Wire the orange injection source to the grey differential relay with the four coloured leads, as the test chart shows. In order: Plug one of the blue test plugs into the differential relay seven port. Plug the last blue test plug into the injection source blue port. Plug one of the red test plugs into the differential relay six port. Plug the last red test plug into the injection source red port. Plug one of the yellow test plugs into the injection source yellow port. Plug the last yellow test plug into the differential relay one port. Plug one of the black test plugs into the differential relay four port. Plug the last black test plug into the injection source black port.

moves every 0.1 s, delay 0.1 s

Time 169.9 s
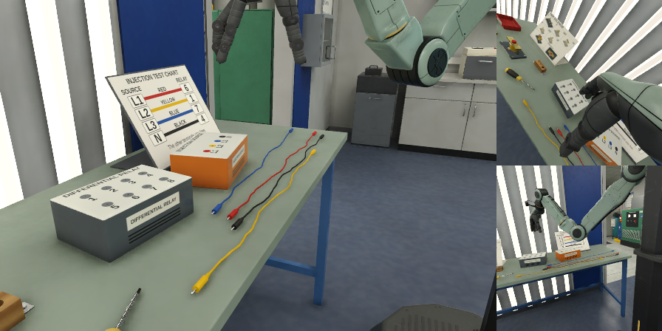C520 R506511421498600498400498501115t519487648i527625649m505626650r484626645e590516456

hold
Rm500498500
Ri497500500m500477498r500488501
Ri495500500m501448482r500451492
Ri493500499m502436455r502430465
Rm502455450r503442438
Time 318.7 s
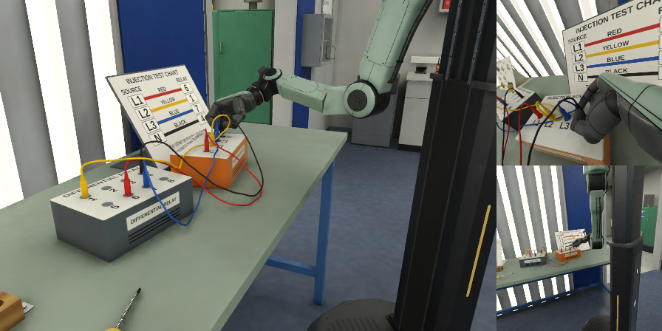C520 R481572527482561423403504525000t525545627i524570631m508554576r486552567e582545506

R502504503506501498500
R502504503504500498500
hold
R503502503501500499500
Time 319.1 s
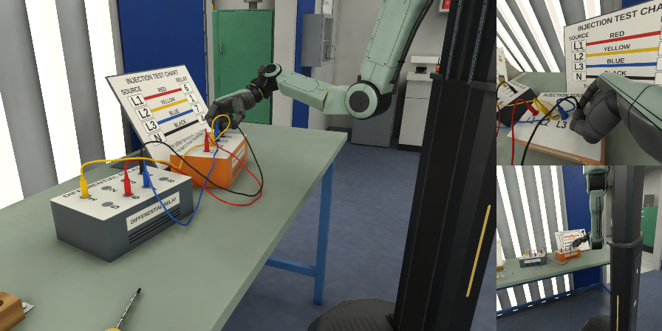C520 R480573527483567427403504526000t526545628i524570631m508554576r486552567e582545505

R503502502
hold
hold
R502504501
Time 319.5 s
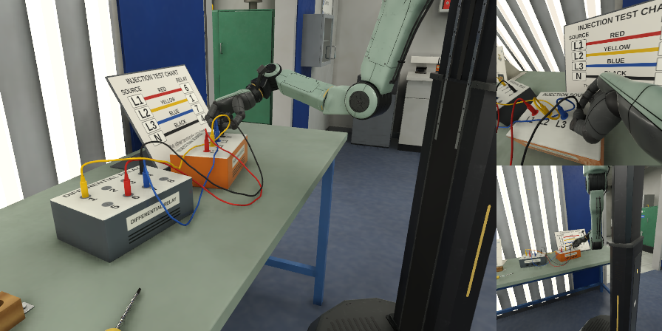C520 R480573527483567428403503526000t526545628i524570631m508554576r486552567e582545505

R503506500
R503508500
R503510501
R503512501t499521488i505478485
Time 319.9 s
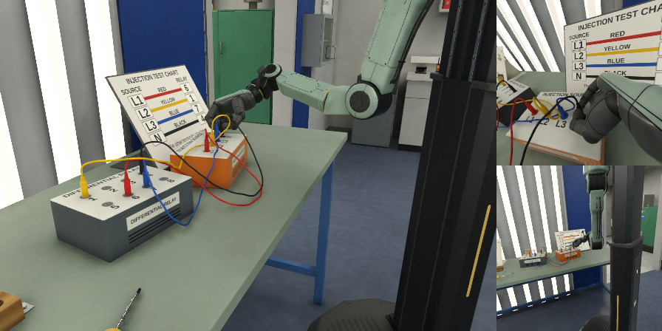C520 R480574527483567428403503526000t527545627i524570631m508554576r486552567e582545505

R503513500
R503513500
R503514499
R503514499
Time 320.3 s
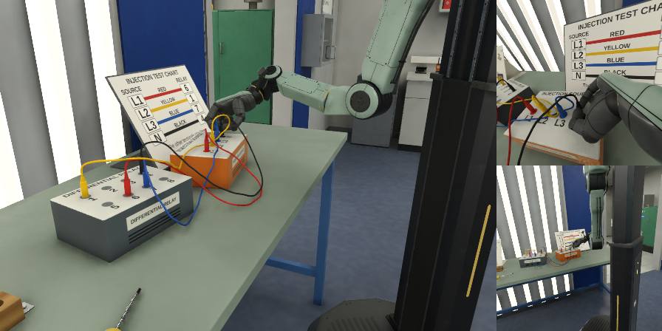C520 R480575528482567428403502526000t528545627i525570631m508554576r486552567e582545505

R503514499
hold
hold
hold
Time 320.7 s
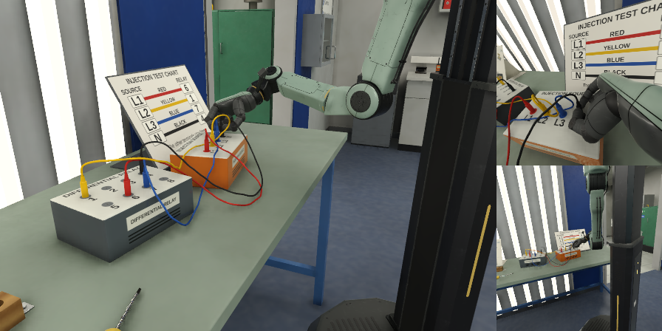C520 R480575528482567428403502526000t528545627i525570630m508554576r486552567e582545505

R502514499
hold
R502514498
R502514497
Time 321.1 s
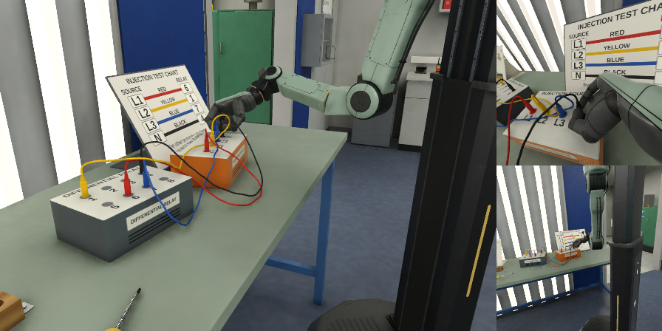C520 R480575528482568428403502526000t528545627i525570630m508554576r486552567e582545505

R503514497
R504514498
R504514499
R502510500
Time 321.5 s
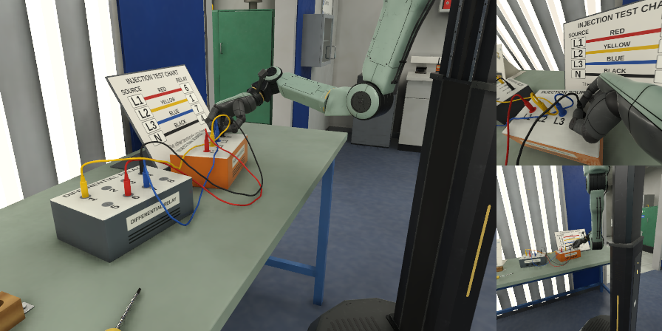C520 R481576528482568429403502526000t527546627i524570631m508554576r486552567e583546505

hold
R501510499
hold
hold
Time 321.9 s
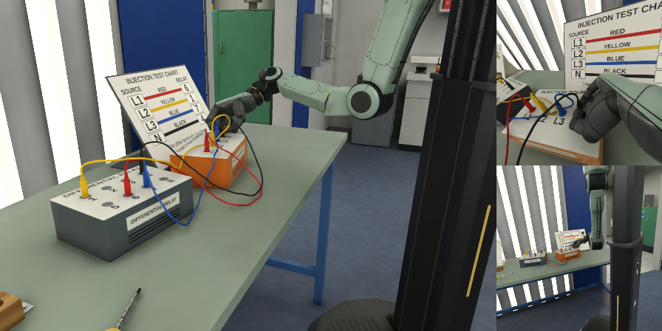C520 R481576528482568429404502526000t527546627i524570631m508554576r486552567e583546505

R502505499
R502501499t499516492i503482490
R501501499t500505498i501493497
Rt501499500i499500500
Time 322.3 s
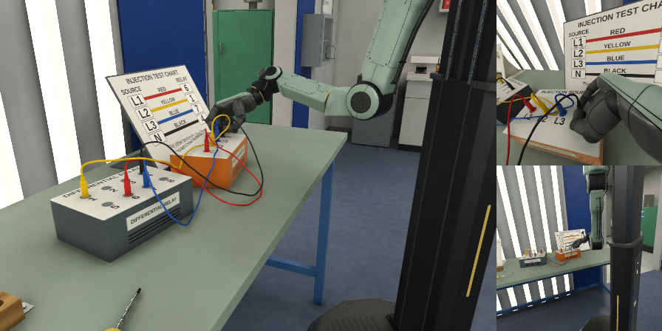C520 R481576527483568429404503526000t526546627i526570631m508554576r486552567e583546504

hold
Rt501499499i500501499
hold
Rt500499500i500501500
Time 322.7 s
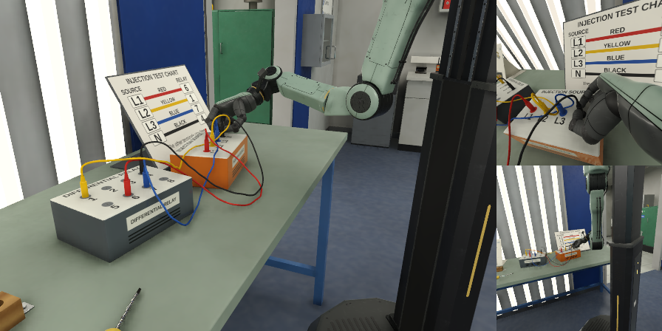C520 R481576527483568428404504526001t527543627i524573631m508554576r486552567e583546505

Rt500499500i500501500
Rt500499500
hold
R500501499
R500498499t500501500
R499495499
R498493499
R498492500
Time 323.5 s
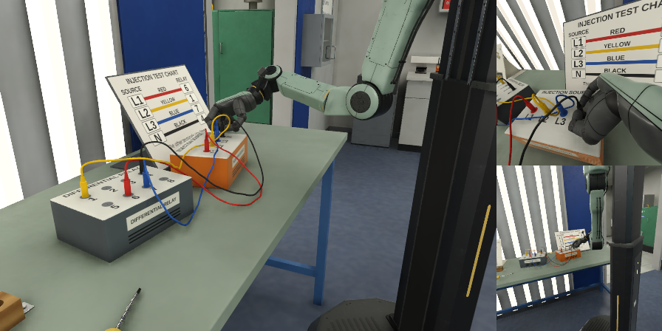C520 R481575527483568428404504526002t527542627i524574631m508554576r486552567e583546505

hold
R499499500
Rt495498502i500498500m500499514r501496512
Ri500495500
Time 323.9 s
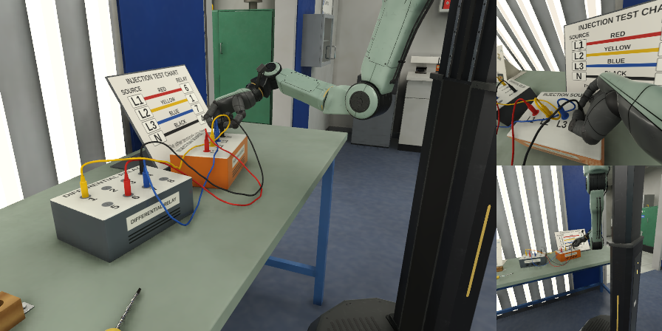C520 R480573527483567428404504526002t527542627i524573631m508554577r486552568e582545505

Rt496498501i500495500
Ri500494500r500500503
Rt500505498i500496498m500500499
Rt501514493i502489493m500500497r500501497
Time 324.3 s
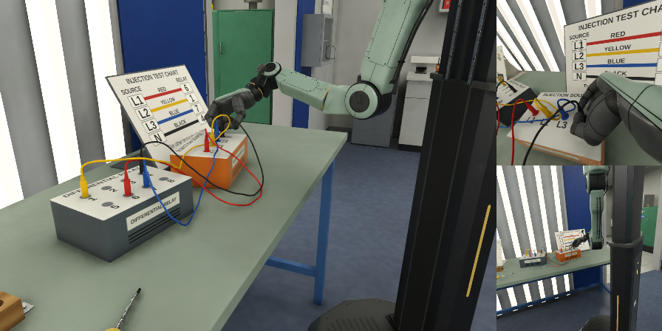C520 R480573527483567428404504526001t522540629i524568632m508553590r487548579e582545505

Rt503522489i504483488m500500496r500500496
Rt503522488i504481487m500500496
Rt504522488i505480487m500500496r500500497
Rm500500496r500500497
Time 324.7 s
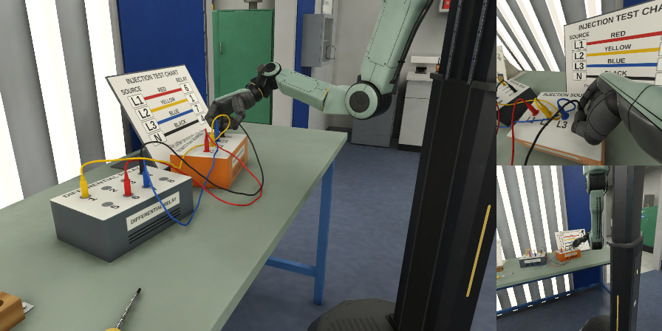C520 R480573527484567428404504526000t522544627i525568630m508553585r487548576e582545505

Rt504521489m500500496r500500497
Rm500500496r500501497
Rm500500496r500501497
R500501501
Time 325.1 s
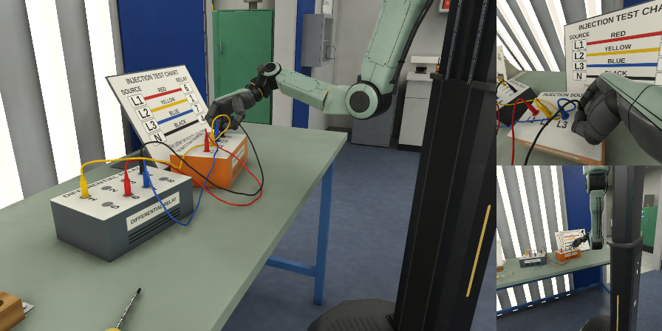C520 R480573527483567428404504526000t522544627i525568630m508553580r487549572e582545505

Rm500501497r500501497
hold
hold
R500504501r500502499
R501506500
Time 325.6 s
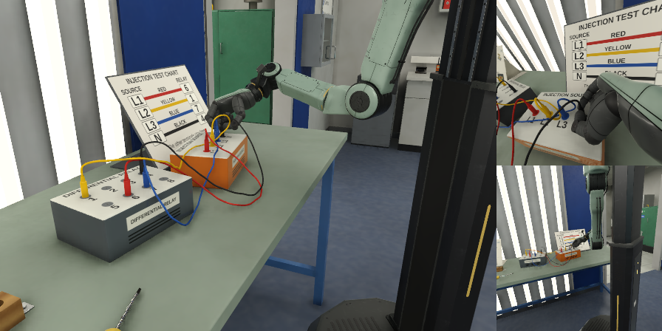C520 R480573527483567428403504526000t522544627i525568630m508554576r487550568e582545505

R501507500
R501509500
R501510500
R501511500
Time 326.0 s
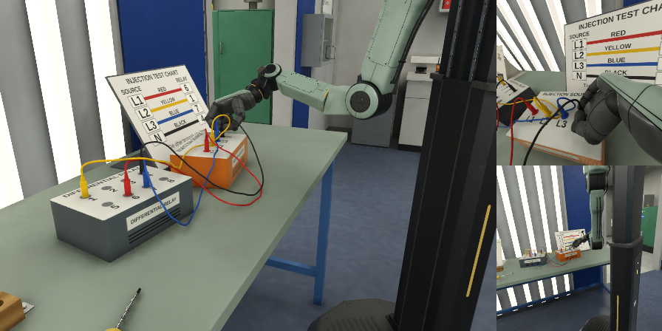C520 R480574527483567428403503526000t523544627i525568630m508554576r487552568e582545505

R501513500
R501513501
R501514501
hold
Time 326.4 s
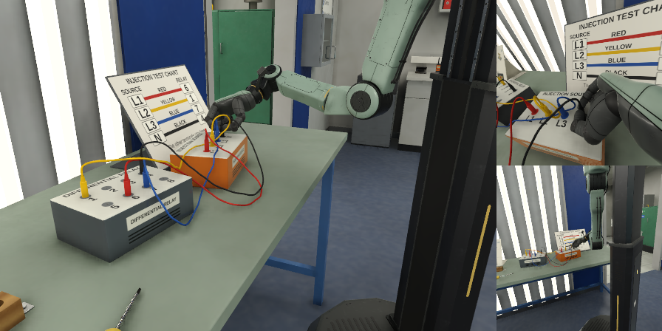C520 R480574527483568428403502526000t524544626i525568630m508554576r487552568e582545505

R502514501
hold
hold
R502509501
R502505501
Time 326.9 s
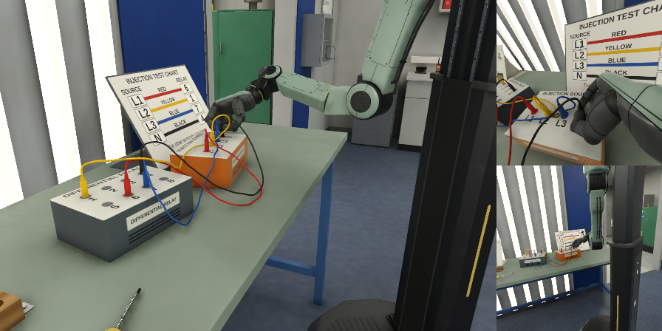C520 R480575527483568429403502526000t524544626i525568630m508554576r487552568e582545505

R501501501
R501498501
R501497500
Rt502516492i503484490
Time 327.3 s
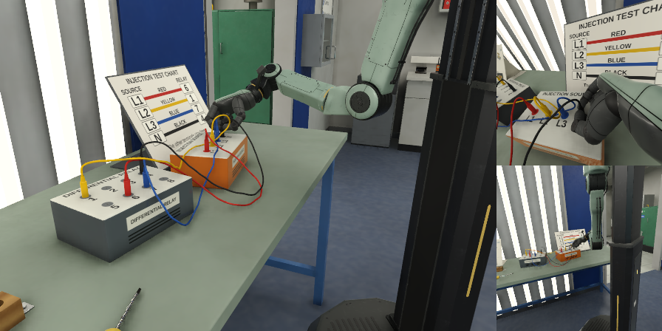C520 R481574527483568428404504526000t522544627i524568631m508554576r487552568e583546505

Rt501505497i501494497
R501499501t501500500i499500500
Rt501499500i499500500
Ri500500499
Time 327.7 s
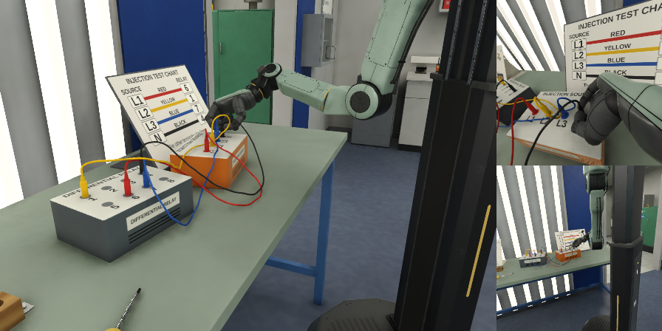C520 R481573527483567428404504526001t522542628i524570632m508554576r487552568e583546505

Rt501499499i500500499
Rt501497500i500502499
Rt500493500i499507499m500499504r500498503
Rt500493501i499508499m500499508r500497507
Rt499496501i499505500m500498509r500497508
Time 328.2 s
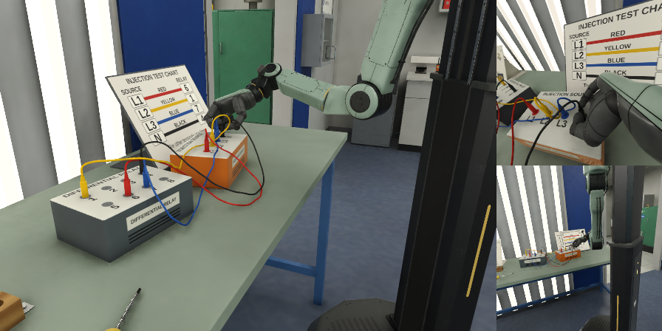C520 R481573527483567428404504526009t523536628i523576630m508553580r487550571e583545505

R500500501m500500507r500499507
R502493508t500496500i500504500m500500505r500499505
R504485516t500492502i499507500
R506475522t500489502i499509500m500500502r500500502
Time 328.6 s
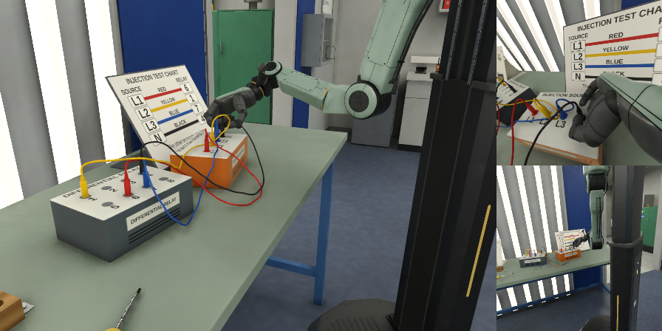C520 R482570531483567428404504526017t522531629i523582630m508552588r487548579e581545507

R508467521500501501500t499490502i499509502
R512461505500501502500t499494500
R515459483500501502500t499498500i499503501
R518465463
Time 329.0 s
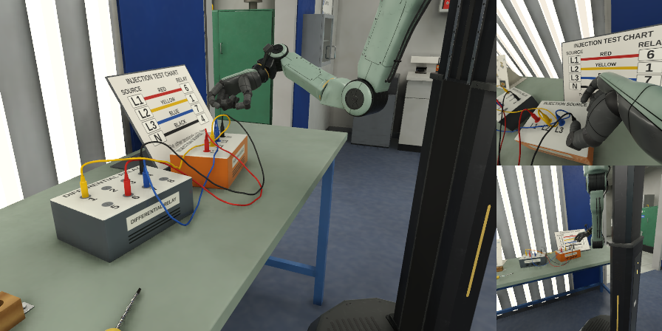C520 R486554533480567429404502528030t521522630i522590632m508552589r487549580e583545507

R519473449500499499500
R519479445
R518482448499498499500
R516485455
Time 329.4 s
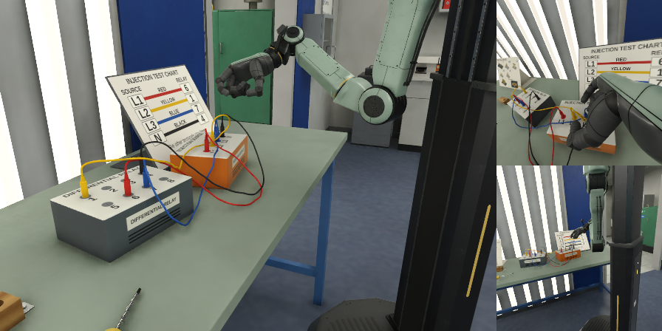C520 R495543511481568429404502528030t521522630i521591632m508552589r487549580e592548495

R514487463498498499500
R511491472
R507494480
R504497489
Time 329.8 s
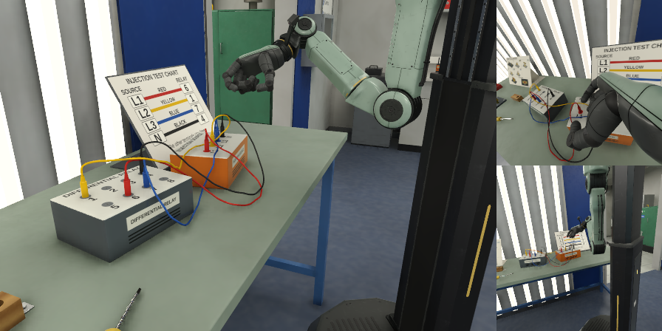C520 R500539498483568428404504527030t521522630i521591632m508552589r487549580e598548490

hold
hold
hold
hold
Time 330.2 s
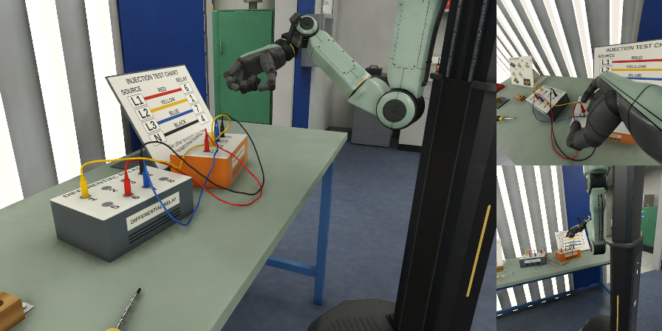C520 R501539497483567428404504526030t521522630i521591632m508552589r487549580e599548489

hold
hold
hold
hold
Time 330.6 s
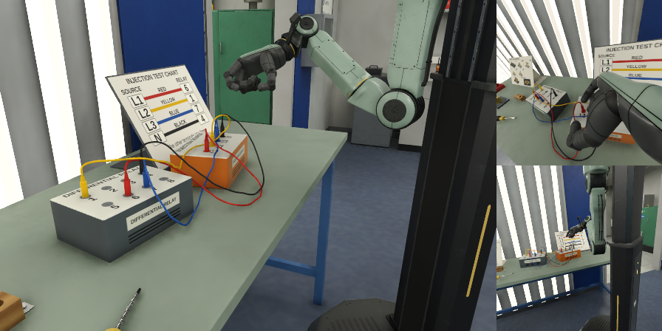C520 R501539497483567428404504526030t521522630i521591632m508552589r487549580e599548489

hold
hold
hold
hold
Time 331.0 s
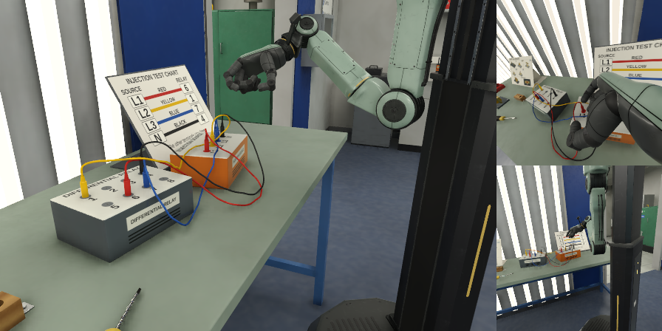C520 R501539497483567428404504526030t521522630i521591632m508552589r487549580e599548489

done
